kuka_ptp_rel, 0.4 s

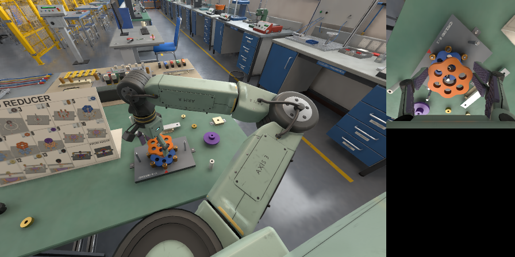R joints 71 104 -72 129 -68 94 -61, 572 -14 102, 1 0 -100, 84 55 1, 94. Torso joints 590. Base. Camera 230 -30 521, 64 -26 -72, -38 -93 0

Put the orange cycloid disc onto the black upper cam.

PTP_REL {A1 -0.01, A2 -2.11, A3 -4.49, A4 2.09, A5 -4.46, A6 -2.51, A7 0.77}
GRIP(85.2)
